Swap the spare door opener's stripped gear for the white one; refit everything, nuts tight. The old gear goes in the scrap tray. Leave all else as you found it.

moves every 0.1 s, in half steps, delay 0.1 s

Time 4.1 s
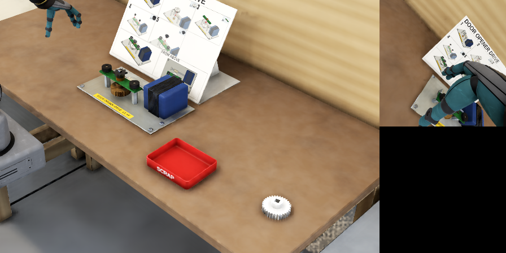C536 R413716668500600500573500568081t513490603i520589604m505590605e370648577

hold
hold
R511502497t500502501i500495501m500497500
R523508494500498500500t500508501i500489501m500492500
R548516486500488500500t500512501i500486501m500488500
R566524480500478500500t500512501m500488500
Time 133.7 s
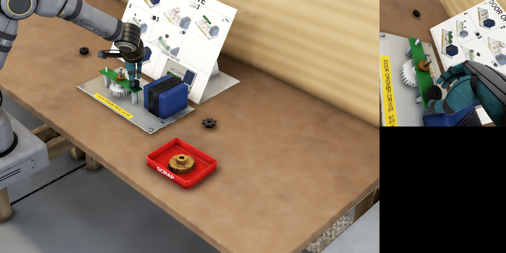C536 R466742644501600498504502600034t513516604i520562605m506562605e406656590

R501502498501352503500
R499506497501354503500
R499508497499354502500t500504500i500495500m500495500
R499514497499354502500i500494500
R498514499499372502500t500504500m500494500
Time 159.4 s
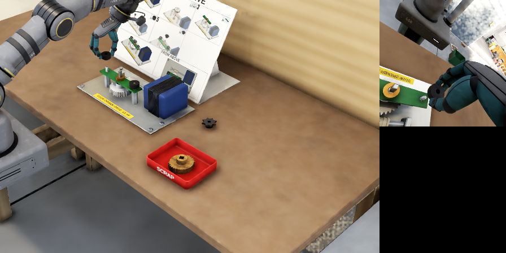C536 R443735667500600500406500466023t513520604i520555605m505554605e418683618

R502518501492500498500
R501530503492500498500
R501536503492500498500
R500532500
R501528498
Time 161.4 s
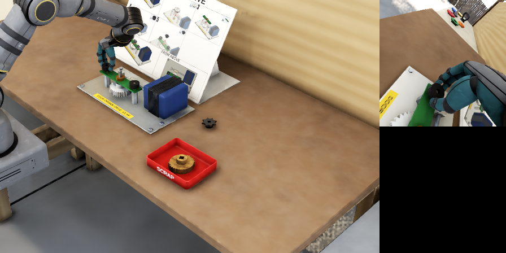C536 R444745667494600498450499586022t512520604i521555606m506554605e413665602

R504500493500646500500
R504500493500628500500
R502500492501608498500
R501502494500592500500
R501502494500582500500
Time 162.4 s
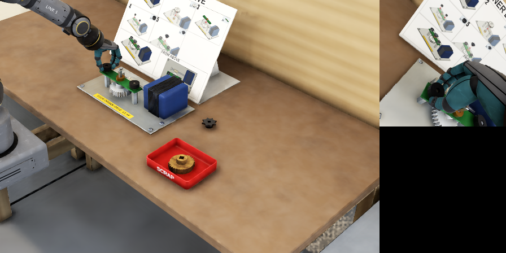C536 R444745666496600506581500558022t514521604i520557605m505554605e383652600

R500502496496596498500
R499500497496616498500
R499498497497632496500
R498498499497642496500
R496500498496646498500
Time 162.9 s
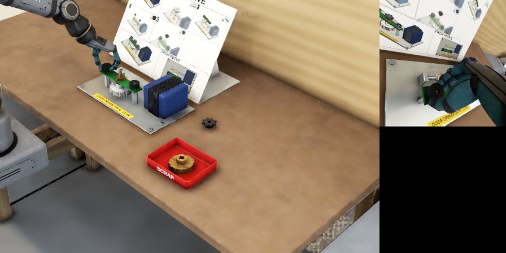C536 R444745665501600507599500485022t513519604i519555605m505553605e361664618

R496500500497648501500
R496502500497648501500
R497502501497648501500
R496502503496646503500
R497500501496624503500
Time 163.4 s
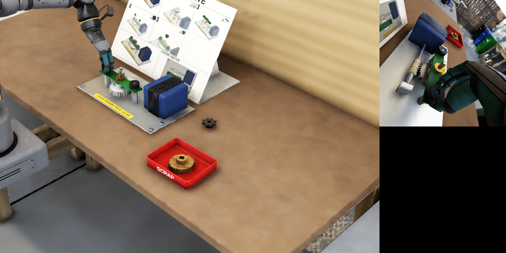C536 R443745666507600503533500406022t511519604i519555605m505554605e368686636

R498500499496580503500
R498500499
hold
hold
hold
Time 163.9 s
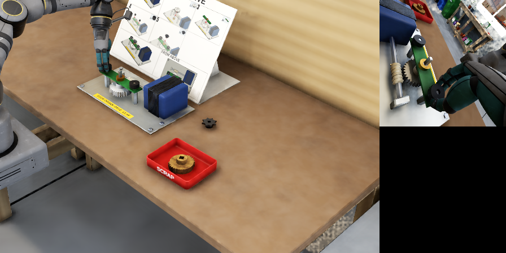C536 R443745666506600498488499401023t511519604i519555605m505554605e384694639

Rt505517496i499489497m500496499
R501500498t504513497i499491497m500497499
Rt501505499i500497499m500499500
R501498498499494502500t499500500i499500500m500501500
R503494499499458502500t499499500i499501500
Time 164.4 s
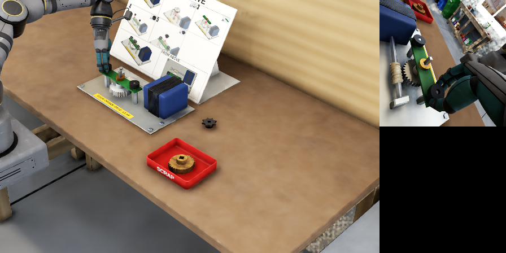C536 R443745666506600498488499401024t512519604i520555605m505554605e384694639

R505490498496410503500t500498500i499502500m500502500
R505486498494372504500t500498500i500502500m500503500e385450479
R504484497492356503500t500496500i500504500m500504500e378436462
R504486497492354503500e390426443
R503492499493352501500t500499500i500503500m500505500
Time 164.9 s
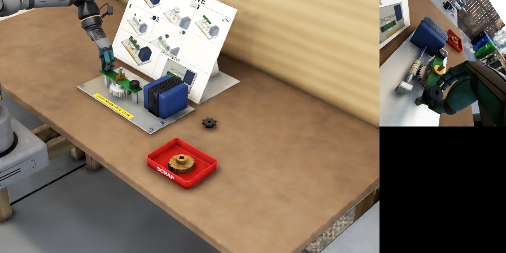C536 R444743666504600499556497418031t512515604i519559605m505558605e369687637

R503496499495352502500t501501500i501502500
R503500499495352502500
R503502499495352502500
R503504499496354503500
R502500501499374502500
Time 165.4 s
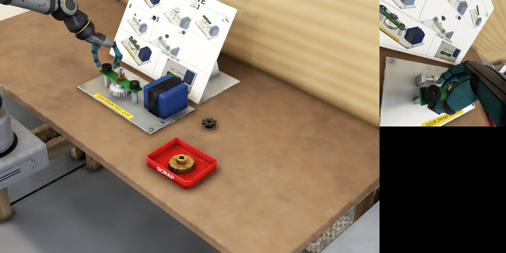C536 R444743666503600498599497511035t512515604i520562605m505562605e360666619

R502496501499400502500
R501494503500420500500e593460424
R502494501500428500500
R503496499501428503500e574486448
R504494500501428503500
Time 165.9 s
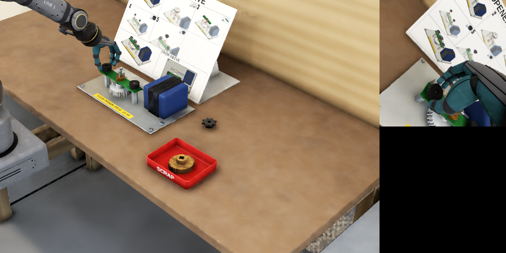C536 R444744666503600498569500572035t512515604i520562605m505562605e381652600

R504494502501426503500
R503492504502426501500
R503494504501410503500
R502496505501386503500
R503498504500364504500
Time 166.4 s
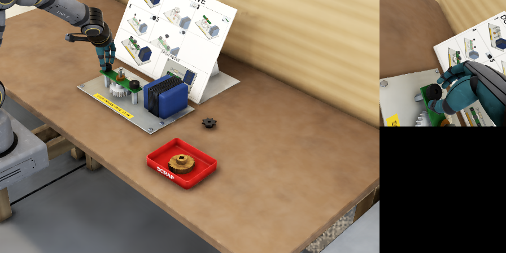C536 R444743666503600498518501598035t512515604i520562605m505562605e392652595

R501500503500356504500
R501500498500354504500
R501500498498354504500
R502502496498352504500
R501506498498352504500t500502500i500499500m500499500
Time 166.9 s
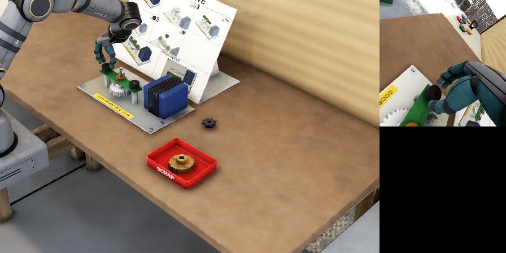C536 R444742667502600500423501564035t512515604i520562605m505563605e410663603

R499512497498354504500t500506500i500495500m500495500
R499514497499356502500
R499512497499390502500t500505500i500495500m500495500
R499508497497436501500t500499500i500495500m500495500
R499504497498476499500t500503499i500498499m500498499
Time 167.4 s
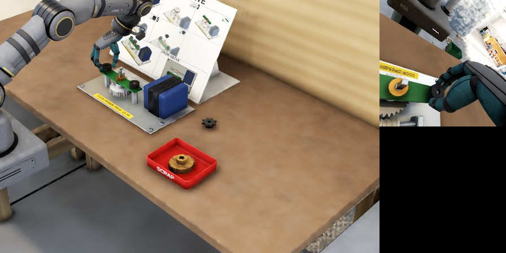C536 R444745667499600501404500472026t513519605i520558606m505558605e419683617

R501502498t501510498i499496499m500497499
R503500499500532500500t501515496i499495498m500496498
R502500501500580500500t501513497m500497499
R503500499500622500500m500496499
R503500499500642500500i499494499
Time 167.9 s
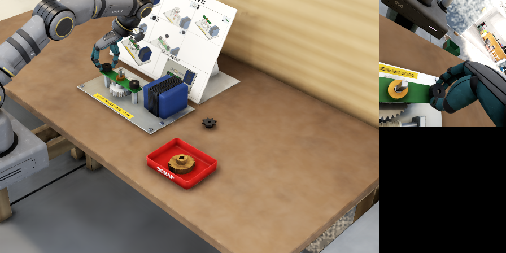C536 R444745667500600500400500491024t512521604i520557605m506557605e419682616

R503500499499648502500t502513497i499493499m499494498
R503500499499648502500t503515497
R503500499500648500500t503516496i499492498m499493498e428414443
R503500499500646500500m500494498
R503500499500646500500
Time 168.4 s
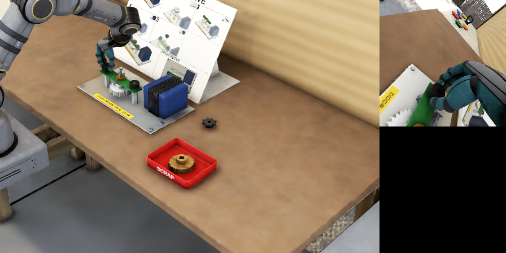C536 R444745667500600500445500583023t513521604i520557605m505556605e411663602

R502500496500646500500t501516496
R502500496500628500500
R502500496501604498500
R504500497501584498500
R503502499498574499500
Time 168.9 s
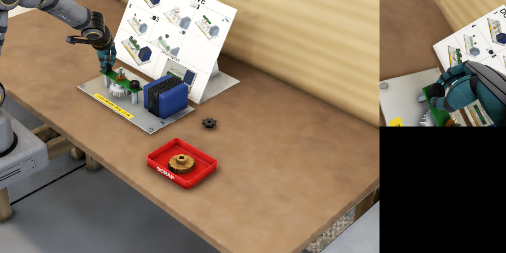C536 R444745666499600500535500593023t512522604i520557605m505557605e395653595

R501502498500570500500t502512497m500494498
R501502498500570500500t502514496
R501502498500570500500t502515496i498491498m500493498e423512553
R503500499498572499500e420520560
R503502499498586499500
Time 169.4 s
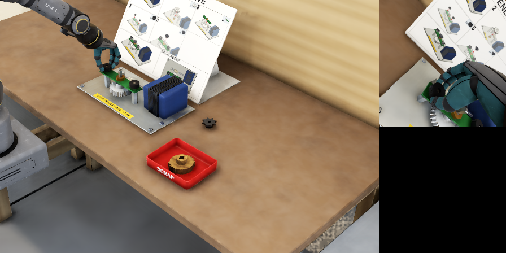C536 R444745666499600500577501563023t513522604i520558605m506557605e382652601

R504502497498610499500
R503500499498632499500
R501500498496644498500
R501500498496648498500
R501500498496648498500
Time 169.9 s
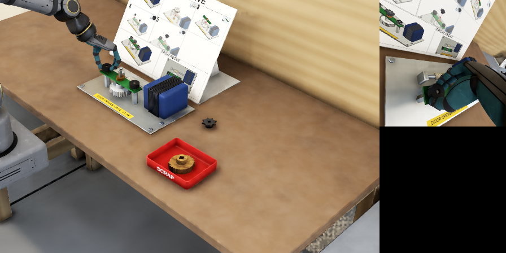C536 R444745666499600501599501483023t513520605i520556605m506555605e362666620

R501502498498648499500
R501502498497648501500
R501502498499648502500
R500502500498648504500
R499502497498622504500
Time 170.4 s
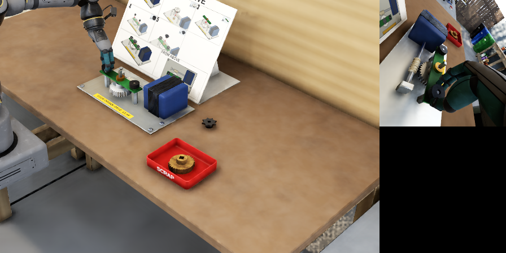C536 R444745666502600501531501405023t511521605i519556605m506556605e372686637

R499502497497576505500
hold
R499502497500508504500
Rt503514496i500494498m499496498
R502500496t503516495i500493498m499495498
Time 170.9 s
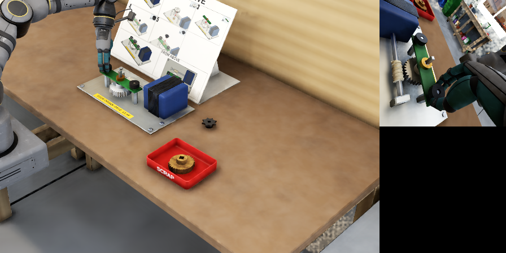C536 R443745666500600500488500401023t512521605i519556605m506556605e387693639

Rt501508498i500497499m500498499
R502498496t499500500i499500500m501500500
R502496496500474500500t500499500i499501500m501501500
R502492496500430500500t500499500i499502500m500502500
R501488498500386500500t500499500i500503500m500503500e388450485
R501484498500362500500t500498500i500503500m500503500e371436470
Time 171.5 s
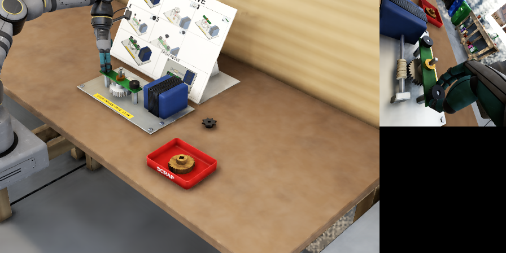C536 R444745666500600500510500400027t512518605i519558605m506557605e384691639

R501486498500352500500t500497500i500504500m500504500
R502490496500352500500t501498500m500504500
R502496496501352498500t501499500
R501500498501352498500t501500500i501501500
R503502499501352498500
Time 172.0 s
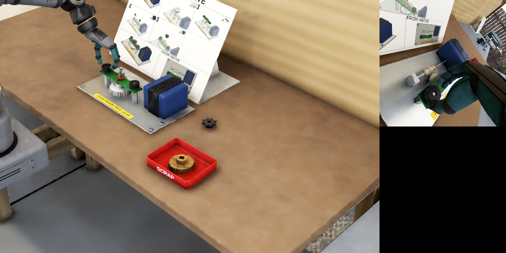C536 R444742666499600501592501460034t512515605i519562605m506563605e361675628

R500504500500352500500
R500502500501364498500
R499500502503386499500
R501496503503408499500e597458417
R503494504503420499500
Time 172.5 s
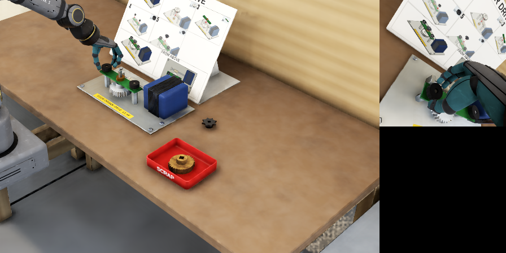C536 R444744666499600499585501553035t513516605i520562605m506563605e374654606

R504494502503424499500e571488449
R504492500503426499500
R504492502503426499500
R503494504503424499500
R502496505502410501500
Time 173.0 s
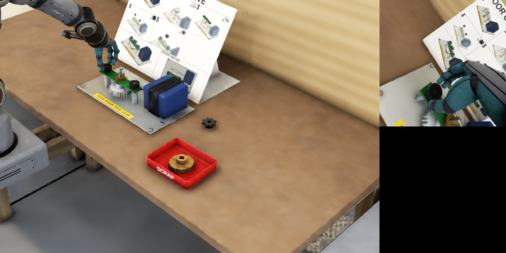C536 R444743666500600499544501590035t513516605i520562605m506563605e389651596

R500498504502388501500
R501498503501368503500
R502498501503356504500
R502498501501352503500
R501500498501352503500
